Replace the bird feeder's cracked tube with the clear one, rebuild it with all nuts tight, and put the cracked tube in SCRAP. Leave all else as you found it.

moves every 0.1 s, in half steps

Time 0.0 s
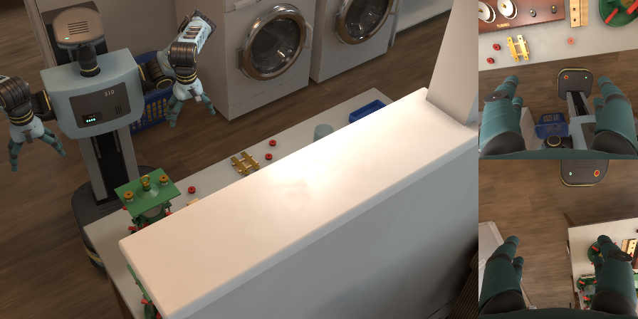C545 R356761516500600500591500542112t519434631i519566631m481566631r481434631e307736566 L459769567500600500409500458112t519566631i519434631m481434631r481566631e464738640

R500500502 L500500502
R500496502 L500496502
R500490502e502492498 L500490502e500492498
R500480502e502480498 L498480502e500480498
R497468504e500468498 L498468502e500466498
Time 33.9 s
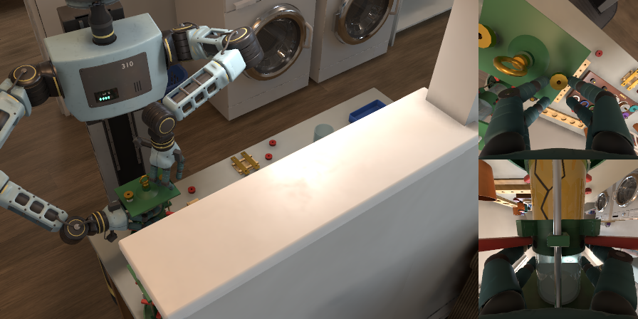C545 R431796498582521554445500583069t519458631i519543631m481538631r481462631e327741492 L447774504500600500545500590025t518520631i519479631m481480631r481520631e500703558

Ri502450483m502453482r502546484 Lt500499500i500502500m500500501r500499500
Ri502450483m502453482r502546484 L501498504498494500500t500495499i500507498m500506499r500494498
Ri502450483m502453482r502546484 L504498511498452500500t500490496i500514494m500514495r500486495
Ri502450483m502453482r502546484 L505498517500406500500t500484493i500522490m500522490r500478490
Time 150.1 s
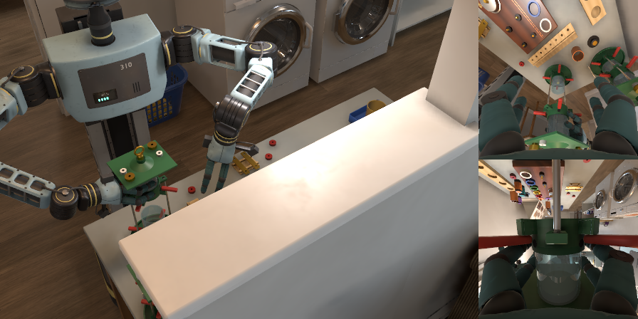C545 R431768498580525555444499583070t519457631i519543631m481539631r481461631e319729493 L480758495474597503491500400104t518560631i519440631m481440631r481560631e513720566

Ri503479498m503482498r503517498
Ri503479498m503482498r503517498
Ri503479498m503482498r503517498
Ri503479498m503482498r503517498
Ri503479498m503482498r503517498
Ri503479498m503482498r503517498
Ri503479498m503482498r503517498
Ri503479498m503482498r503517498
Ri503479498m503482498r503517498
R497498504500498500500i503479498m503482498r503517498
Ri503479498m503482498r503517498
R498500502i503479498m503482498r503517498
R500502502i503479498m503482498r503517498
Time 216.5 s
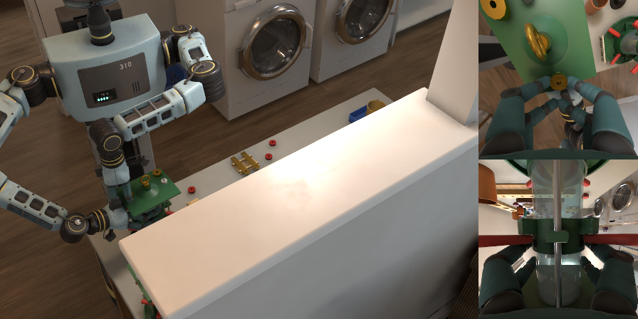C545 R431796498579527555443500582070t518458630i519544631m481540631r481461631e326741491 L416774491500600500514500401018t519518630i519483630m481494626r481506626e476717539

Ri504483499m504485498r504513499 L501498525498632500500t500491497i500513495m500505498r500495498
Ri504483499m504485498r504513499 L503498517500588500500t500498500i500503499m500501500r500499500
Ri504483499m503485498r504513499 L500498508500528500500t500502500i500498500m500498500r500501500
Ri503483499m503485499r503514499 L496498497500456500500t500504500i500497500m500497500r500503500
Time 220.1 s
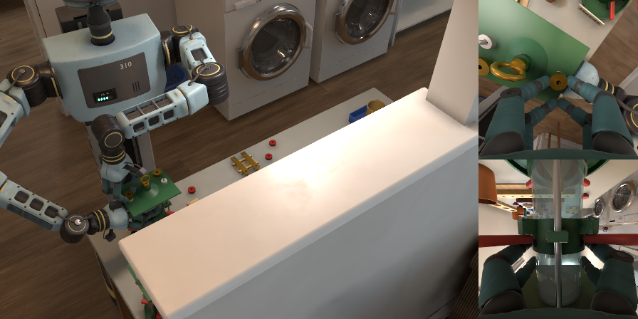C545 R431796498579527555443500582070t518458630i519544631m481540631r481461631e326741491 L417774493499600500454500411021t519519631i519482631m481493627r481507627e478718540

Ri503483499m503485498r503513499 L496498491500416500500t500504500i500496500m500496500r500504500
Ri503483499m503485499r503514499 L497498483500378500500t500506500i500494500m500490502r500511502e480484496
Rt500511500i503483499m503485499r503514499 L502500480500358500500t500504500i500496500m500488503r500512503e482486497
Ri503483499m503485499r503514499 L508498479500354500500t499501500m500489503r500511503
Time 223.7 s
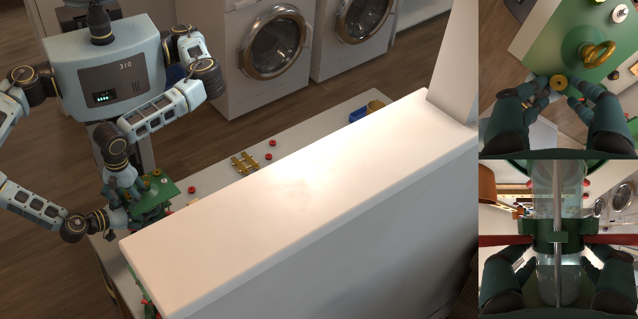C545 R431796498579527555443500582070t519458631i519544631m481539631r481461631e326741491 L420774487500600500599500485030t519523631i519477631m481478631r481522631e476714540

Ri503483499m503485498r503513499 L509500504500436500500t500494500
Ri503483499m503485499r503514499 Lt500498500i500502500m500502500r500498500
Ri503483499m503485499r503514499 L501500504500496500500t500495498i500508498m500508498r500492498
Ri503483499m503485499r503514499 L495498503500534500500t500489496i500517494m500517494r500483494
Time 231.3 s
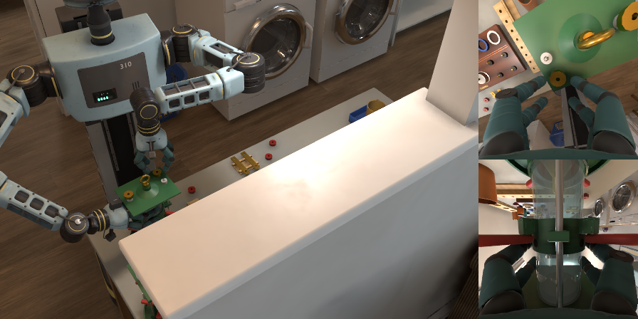C545 R431796498579527555443500582067t519459630i519543631m481539631r481462631e326741491 L437774518500600500401500485034t519525631i519475631m481475631r481525631e504722555

Ri504449483m504453482r504545483 L499520504t500495500i500506500m500504500r500495500
Ri504449483m504453482r504545483 L502512502t500495500m500504500
Rt499532493i504449483m504453482r504545483 Lt500495500i500506500m500504500r500495500
Ri504449483m504453482r504545483 L500500502500498502500t500496500m500504500r500496500
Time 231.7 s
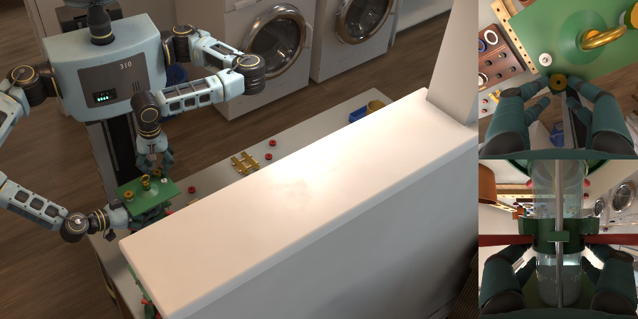C545 R431796498579527555443500582067t519459630i519543631m481539631r481462631e326741491 L437776518500600500401500485022t519519631i519481632m481480631r481519631e504723555

Ri504449483m504453482r504545483 Lt500497499i500505498m500504499r500496499
Ri504449483m504453482r504545483 Lt500492497i500514495m500512496r500488496
Ri504449483m504453482r504545483 Lt500486494i500523490m500520492r500480492
Ri504449483m504453482r504545483 Lt500485494i500524489m500520491r500480491
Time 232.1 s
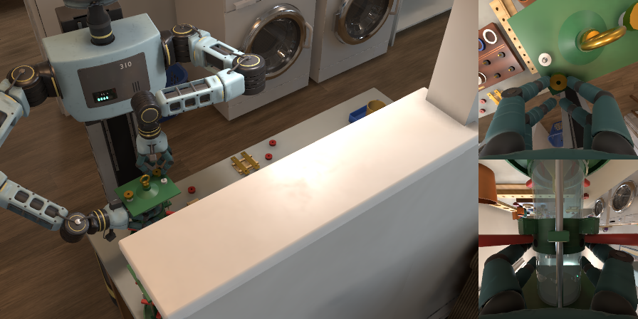C545 R431796498579527555443500582067t519459630i519543631m481539631r481463631e326741491 L437776518499600500401499484018t519517630i519483631m481493627r481506627e504723555

Ri504449483m504453482r504545483 L501500504t500484494i500524489m500514494
Ri504449483m504453482r504545483 Lt500486496i500522491m500508497r500492497
Ri504449483m504453482r504545483 Lt500488496i500520492m500505498r500495498
Ri504449483m504453482r504545483 Lt500489497i500518493m500503499r500497499
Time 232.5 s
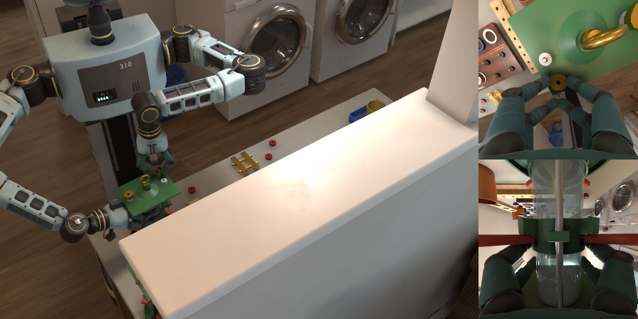C545 R431796498579527555443500582067t519459630i519543631m481539631r481463631e326741491 L437776518499600500401499484018t519517631i519483631m481494627r481506627e504723555

Ri504449483m504453482r504545483 L500494502t500493498i500512496m500498501r500502501
Ri504449483m504453482r504545483 L500482502t500495499i500509498m500495502r500505502
Ri504449483m504453482r504545483 L502472500t500496499i500507498m500494502r500506502
Ri504449483m504453482r504545483 L509468494t500497499i500506498m500494502r500506502
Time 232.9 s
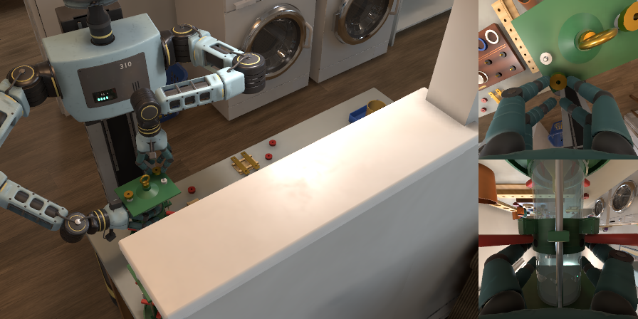C545 R431796498579527555443500582067t519459630i519543631m481539631r481462631e326741491 L437773518499600500401499484020t519518631i519482631m481489629r481510629e504722555

Ri504449483m504453482r504545483 L518474483t500497499i500505498m500495501r500505501
Ri504449483m504453482r504545483 L526486472500502498500r500503501
Ri504449483m504453482r504545483 L528496469t500495499i500508498m500500501r500499500
Ri504449483m504453482r504545483 L523500474t500492497i500513496m500506498r500494498
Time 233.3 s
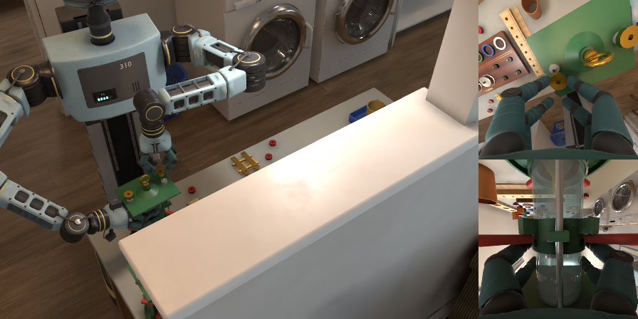C545 R431796498579527555443500582067t519459630i519543631m481539631r481463631e326741491 L441771513500600500401500485020t519518631i519482631m481486630r481513630e504721556

Ri504449483m504453482r504545483 L515500485t500490496i500517494m500510496r500490496
Ri504449483m504453482r504545483 L507500493t500491497i500514495m500507497r500494497
Ri504449483m504453482r504545483 Lt500494498i500512496m500501500r500499500
Ri504449483m504453482r504545483 Lt500495499i500510497m500497502r500503502
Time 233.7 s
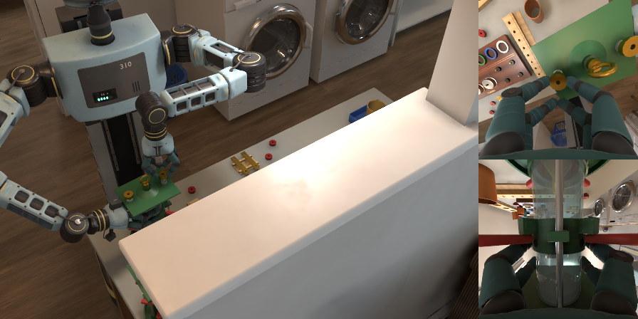C545 R431796498579527555443500582067t519459630i519543631m481539631r481463631e326741491 L442771511500600500401500485019t519518631i519482631m481492628r481507627e504721556

Ri504449483m504453482r504545483 Lt500496499i500509497m500496502r500504502
Ri504449483m504453482r504545483 Lt500496499i500507498m500495502r500505502
Ri504449483m504453482r504545483 Lt500497499i500506498m500495501r500505501
Ri504449483m504453482r504545483 Li500505498m500495501r500505501
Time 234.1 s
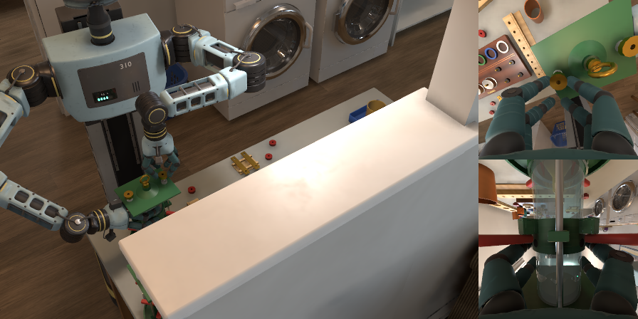C545 R431796498579527555443500582067t519459630i519543631m481539631r481463631e326741491 L442771511500600500401500485020t519518631i519482631m481487630r481512629e504721556

Ri504449483m504453482r504545483 Li500506498m500498500r500502500
Ri504449483m504453482r504545483 L501502504t500494498i500509497m500502499r500498499
Ri504449483m504453482r504545483 L502506502t500491497i500514495m500508497r500492497
Ri505449483m504453482r505545483 L504510503t500487496i500520492m500513495r500487495
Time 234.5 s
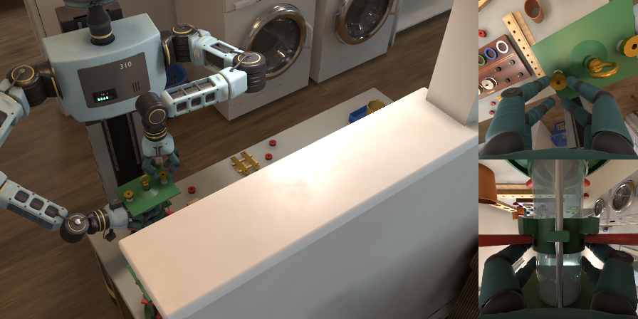C545 R431796498579527555443500582067t519459630i519543631m481539631r481463631e326741491 L442772511500600500401500485019t519518631i519482631m481490628r481510628e504722556

Ri505449483m504453482r505545483 L502510502t500488496
Ri505449483m504453482r505545483 L501508504t500490496i500517493m500505498r500495498
Ri505449483m505453482r505545483 Lt500493497i500513495m500499500r500501500
Ri505449483m505453482r505545483 Lt500495499i500510497m500496502r500504502
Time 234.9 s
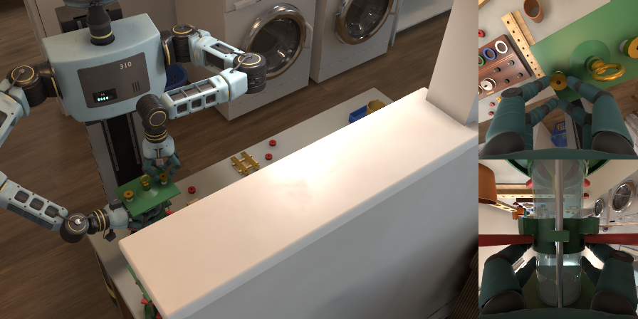C545 R431796498579527555443500582067t519459630i519543631m481539631r481463631e326741491 L443773511500600500401500485019t519518631i519483631m481492627r481507627e505722556

Ri505449483m505453482r505545483 Lt500495499i500508498m500495502r500505502
Ri505449483m505453482r505545483 Lt500493499i500510497m500498501r500502501
Ri505449483m505453482r505545483 Lt500494498
Ri505449483m505453482r505545483 L504500503500516500500t500495499i500508498m500498501r500502501
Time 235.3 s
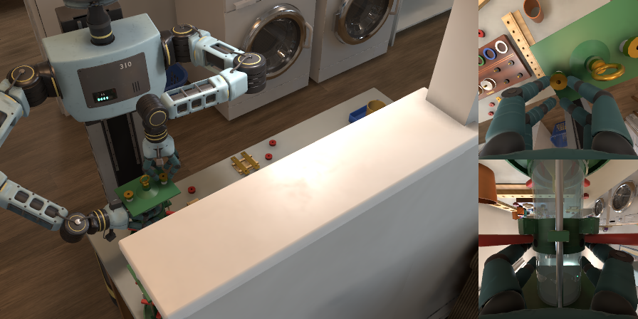C545 R431796498579527555443500582067t519459630i519543631m481539631r481463631e326741491 L443773511500600500401500486019t519518631i519483631m481490628r481510628e505722556

Ri505449483m505453482r505545483 L509500504500558500500t500496499i500506498m500496501r500504501
Ri505449483m505453482r505545483 L518500501500604500500t500497499i500505498m500495501r500505501
Ri505449483m505453482r505545483 L521500498500634500500i500504499m500496501r500504501
Ri505449483m505453482r505545483 L522500494500644500500i500505499
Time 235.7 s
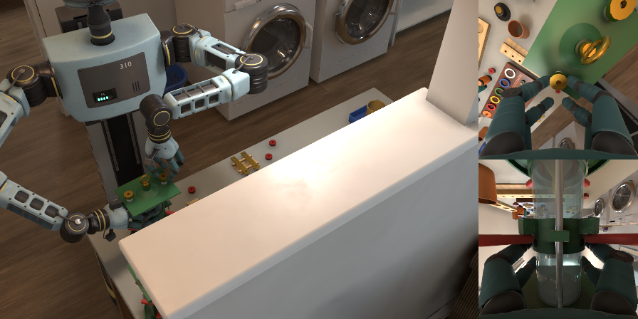C545 R431796498579527555443500582067t519459630i519543631m481539631r481463631e326741491 L445773511500600500410500543020t519518631i519482631m481485630r481514630e506724557

Ri505449483m505453482r505545483 L520500490500646500500t500494498i500510497m500504499r500496499
Ri505449483m505453482r505545483 L517500485500648500500t500491497i500516495m500509497r500491497e500502500
Ri505449483m505453482r505545483 L512500482500648500500t500489496i500517493m500511496r500489496
Ri505449483m505453482r505545483 L508500479500648500500t500491497i500515494m500506497r500494497
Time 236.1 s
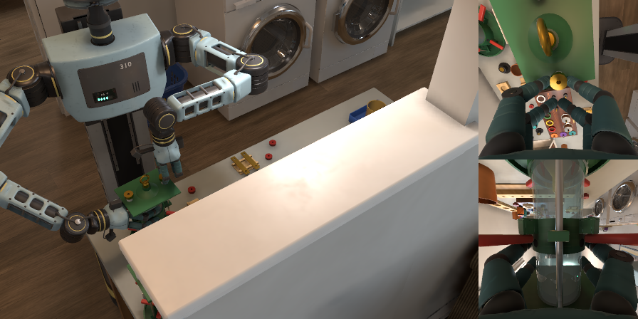C545 R431796498579527555443500582067t519459630i519543631m481539631r481463631e326741491 L448773508500600500474500597019t519518631i519483631m481493627r481507627e506724557

Ri505449483m505453482r505545483 L502500480500648500500t500493498i500512496m500499500r500501500
Ri505449483m505453482r505545483 L498500481500634500500t500496499i500507498m500499501r500501501
Ri505449483m505453482r505545483 L496500489498590500500t500499499i500502499
Ri505449483m505453482r505545483 L500500498498530500500t500501500i500499500m500499500r500501500
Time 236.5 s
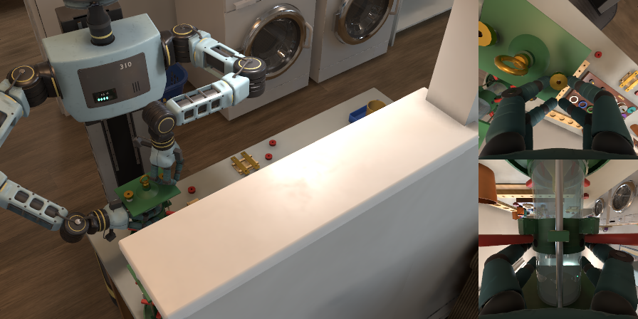C545 R431796498579527555443500582067t519459630i519543631m481539631r481463631e326741491 L447773504500600500542500591021t519519631i519482631m481492628r481508628e504725555

Ri505449483m505453482r505545483 L504500511500456500500t500503500i500496500m500497500r500503500
Ri505449483m505453482r505545483 L504500519500400500500t500506500i500494500m500492501r500509501
Ri505449483m505453482r505545483 L501500525500368500500t500507500i500494500m500489502r500512502
Ri505449483m505453482r505545483 L497498526500356500500t499503500i500496500m500489503r500511503e508490510
